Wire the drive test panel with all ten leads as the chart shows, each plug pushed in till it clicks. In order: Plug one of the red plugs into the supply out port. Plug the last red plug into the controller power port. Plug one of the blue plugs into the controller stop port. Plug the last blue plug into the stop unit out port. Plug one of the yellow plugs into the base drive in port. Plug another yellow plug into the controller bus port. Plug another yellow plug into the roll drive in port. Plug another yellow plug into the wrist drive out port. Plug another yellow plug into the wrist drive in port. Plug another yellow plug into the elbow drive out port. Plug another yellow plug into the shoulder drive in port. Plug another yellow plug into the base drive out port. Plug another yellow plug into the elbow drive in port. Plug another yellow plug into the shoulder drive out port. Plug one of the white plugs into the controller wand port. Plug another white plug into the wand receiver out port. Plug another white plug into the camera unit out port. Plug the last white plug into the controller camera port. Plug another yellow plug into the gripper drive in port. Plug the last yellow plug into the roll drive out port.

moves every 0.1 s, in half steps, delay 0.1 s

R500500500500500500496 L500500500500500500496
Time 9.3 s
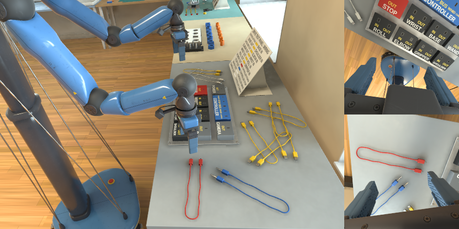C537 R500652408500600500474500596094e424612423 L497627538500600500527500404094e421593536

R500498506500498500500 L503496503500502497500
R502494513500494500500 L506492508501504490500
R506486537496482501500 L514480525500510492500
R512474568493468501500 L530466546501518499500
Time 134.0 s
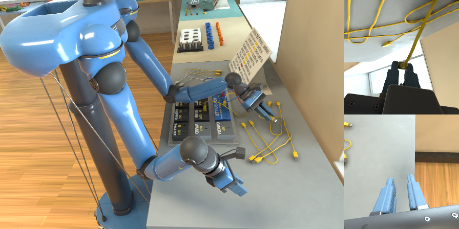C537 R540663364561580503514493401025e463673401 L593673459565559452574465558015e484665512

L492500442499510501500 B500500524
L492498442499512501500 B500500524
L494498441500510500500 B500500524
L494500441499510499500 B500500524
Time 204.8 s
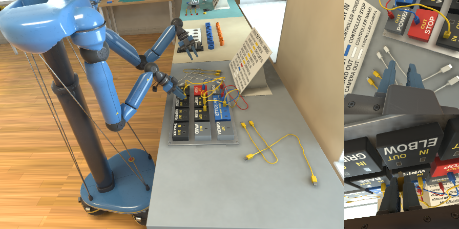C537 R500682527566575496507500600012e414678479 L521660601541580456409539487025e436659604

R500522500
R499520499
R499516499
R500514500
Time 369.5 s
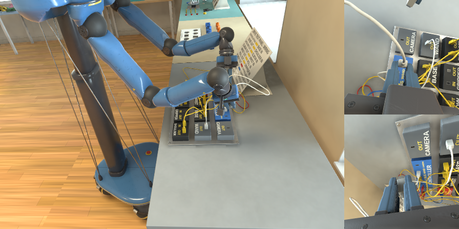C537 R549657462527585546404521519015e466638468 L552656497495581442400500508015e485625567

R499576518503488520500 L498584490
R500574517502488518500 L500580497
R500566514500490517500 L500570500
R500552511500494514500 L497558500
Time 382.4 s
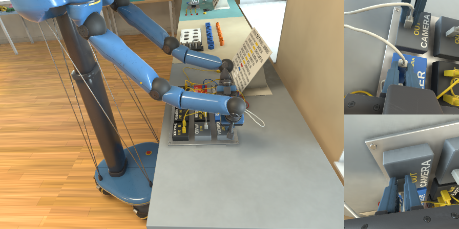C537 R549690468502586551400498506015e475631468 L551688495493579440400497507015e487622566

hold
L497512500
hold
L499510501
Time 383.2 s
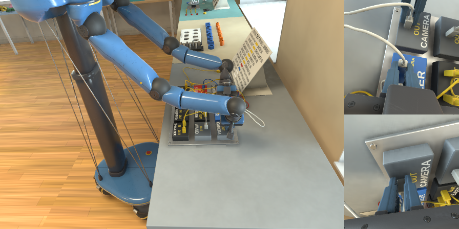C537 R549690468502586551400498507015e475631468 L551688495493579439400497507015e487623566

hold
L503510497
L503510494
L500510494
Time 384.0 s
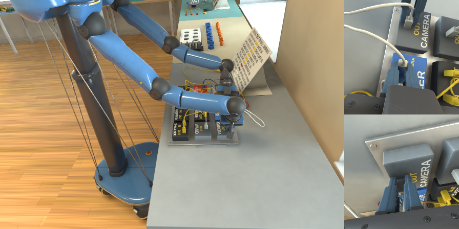C537 R549690468502586550400498507015e475631468 L551688495493580440400497507015e488622566

hold
L494510494
L493510496
L491510497
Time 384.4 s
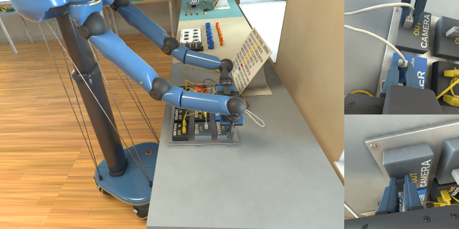C537 R549690468502586551400498506015e475631468 L551688495494580440400497507015e487623566

L493510499
L493510501
hold
L494512503
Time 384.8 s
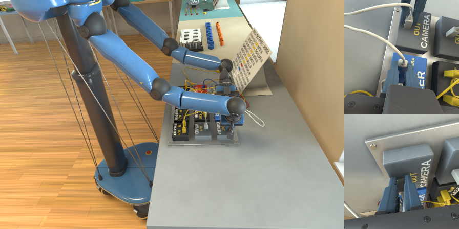C537 R549690468501586551400498506015e475631468 L551688495494579439400498507015e486624566

L496512504
L499512504
hold
L500512506
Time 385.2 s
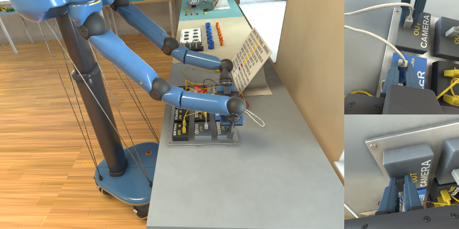C537 R549690468502586551400498506015e475631468 L551688495493579439400497507015e487623566

L503512506
L504512504
L506512503
L507512504
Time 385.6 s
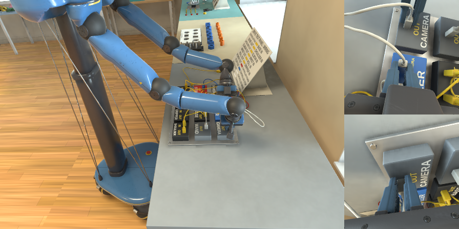C537 R549690468502586551400499507015e475631468 L551688495492579439400496508015e488622566

L509512503
L508512500
L510510498
hold
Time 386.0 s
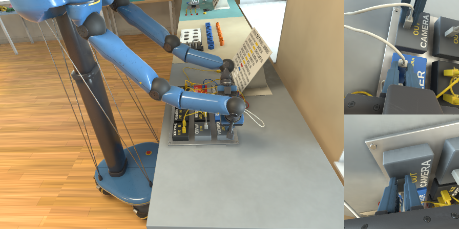C537 R549690468502586550400499507015e475631468 L551688495491579439400495508015e489620565

L510510496
L507510493
L507508493
L506508491
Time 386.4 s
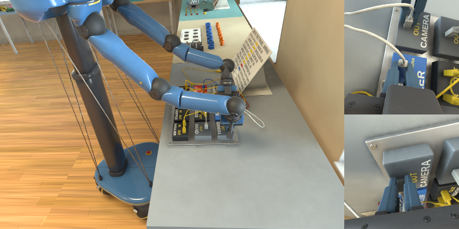C537 R549690468502586550400499507015e475631468 L551688495491579440400495508015e489619565

L504508490
L503508489
L500508489
L498508487
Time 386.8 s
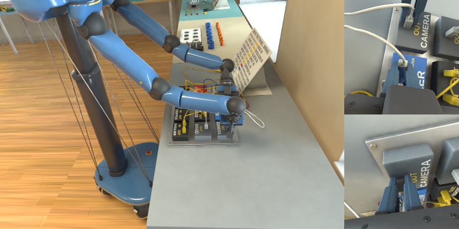C537 R549690468502587550400498507015e475631468 L551688495492580440400496507015e488621565

L497508489
L497508492497502500500
L497508494
L497508497499502501500
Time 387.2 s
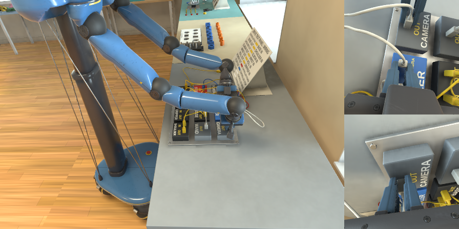C537 R549690468502586550400498506015e475631468 L551688495493580440400497508015e487622565

L499508499
L499510499
L500510500
hold
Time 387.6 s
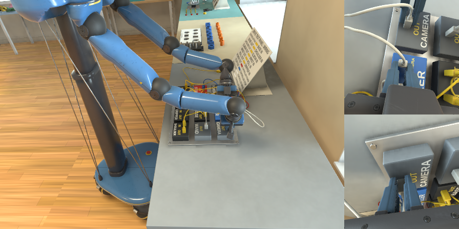C537 R549690468502586551400498506015e475631468 L551688495493579440400497508015e487622566

hold
L497510500
L497512503
L496510504
L497512506
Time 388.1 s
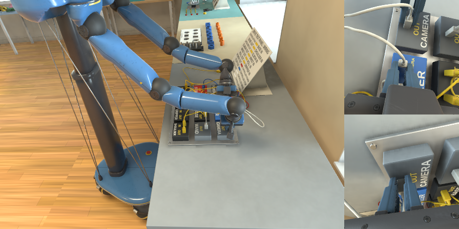C537 R549690468502586551400498506015e475631468 L551688495493579439400497508015e487623566

L496512507
L496512510
L497512511
L500512508503500503500
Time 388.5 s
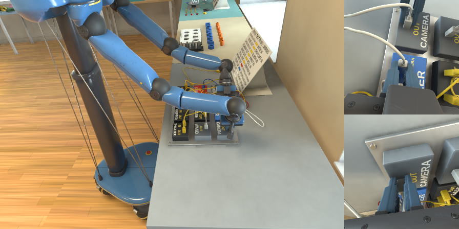C537 R549690468502586551400498506015e475631468 L551688495493578438400498508015e486624567

L503512506
L503514503500500503500
L504516501499498501500
L504516501499498501500
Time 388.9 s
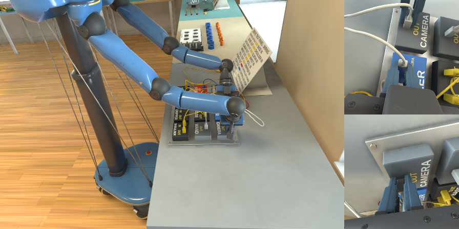C537 R549690468502586551400499507015e475631468 L551688495493578437400497508015e487623567

R504504499500500500500 L504504499501500501500
hold
hold
hold
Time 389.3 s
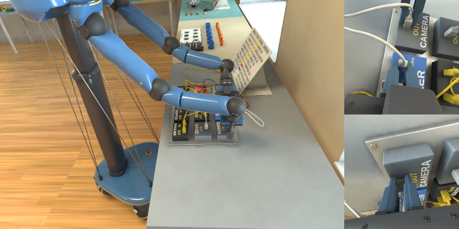C537 R549690468502586551400498506015e475631468 L551688495491578438400496508015e487623567

hold
L506508500500500497500
L506510500503500497500
L507518501507498496500
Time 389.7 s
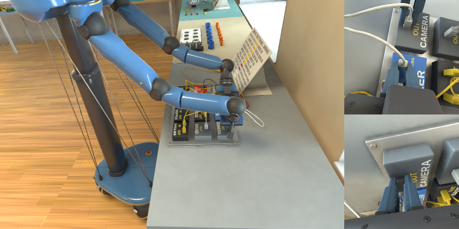C537 R549690468502586551400498506015e475631468 L551688495492578438400496509015e488622567

R504504499 L507526501510496493500
L507530504510496493500
L507532504
L507528504507498499500
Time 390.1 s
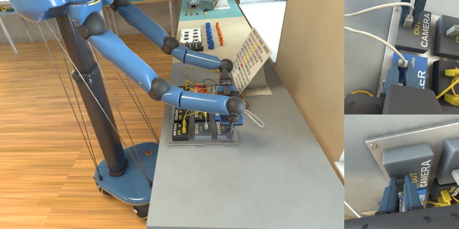C537 R549690468503586550400499507015e475631468 L551689495494580440400499508015e487623566

L507526504
hold
hold
R504494499 L507514504
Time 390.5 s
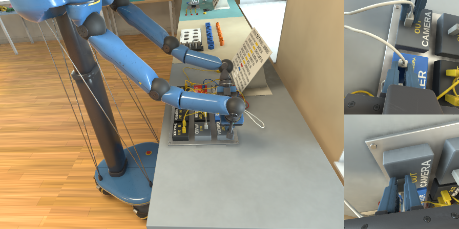C537 R549690468503586551400499507015e475631468 L551689495494581441400499508015e487622565

R504486499500500503510 L507504504504496499510
R504484499501500501507 L507502504503498497507
L507500504501498496500
hold
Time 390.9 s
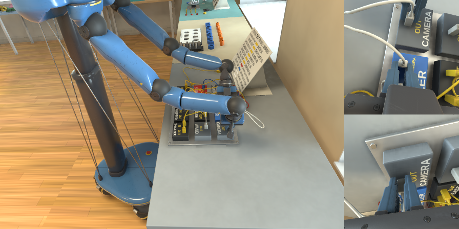C537 R549689468501586551400498507015e474632468 L551689495494582442400498508015e486624566

hold
hold
hold
hold
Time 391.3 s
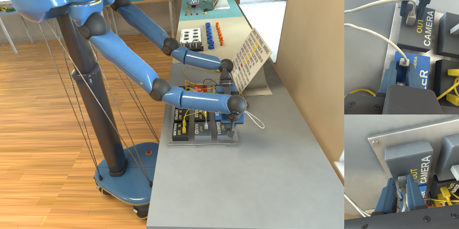C537 R550688468502586551400498507022e475631468 L552689495496582443400499507022e486624566

hold
R500486494 L501496504
R498466484 L502486510
R495432473499504493500 L503466523
R488406469498506487500 L502446533
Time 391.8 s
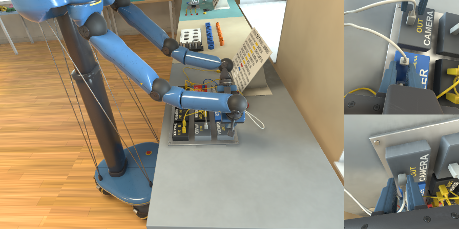C537 R550684466502586551400498507022e475631467 L552688496496582443400500507022e485625567

R479404482496510482500 L500436540500502497500
R472412497494514475500 L500438542
R468422507488514472500 L499440547500504492500
R463436523476508473500 L498436562500510477500
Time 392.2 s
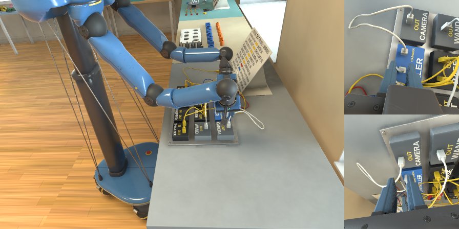C537 R546664462519586547402513515022e466638467 L553675505497582443400501507022e483630572

R461452540463500475508 L495440579501518462503
R461474551450492482500 L494456584504522450500
R464492560442486488500 L492474579508524446500
R464500563436480494500 L492486574511526443500
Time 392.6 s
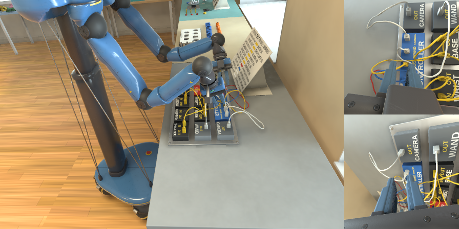C537 R537653469536591522407534509022e456647478 L552663521513581443406528519024e474640580

R464500560435478498500 L491490569515526442500
R462498558434478502500 L489492568521526442500
R462498558435478506500 L491492569525524443500
R462498558438480509500 L491492569528524446500
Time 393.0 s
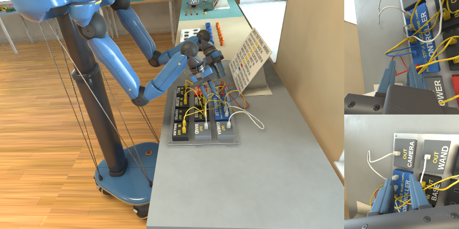C537 R529653483537591481409533476030e447652493 L551660537537576447432561540025e460650588

R462498558439484511500 L491492569531522446500
R464498560441484503500 L491492569533520446500
R464500557442484496500 L491490569538520447500
R468498547449484489500 L492490568542518449500
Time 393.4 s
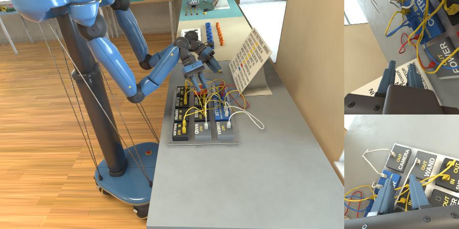C537 R521653496538576446413510453030e439654502 L549658553559567455470570565025e445655594

R474498538460486486500 L492492568543516453500
R485500524474490489500 L492492559541512459500
R494502511487494496500 L493494547535508467500
R499502504496498499500 L496498530524506479500
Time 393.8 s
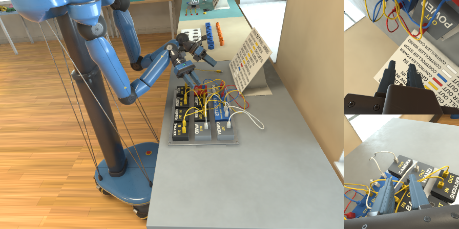C537 R516652505549552431418500442030e429656503 L547656567577554466502551586025e431658598

R500500500 L499500516513502490500
L500500506504500496500
hold
hold
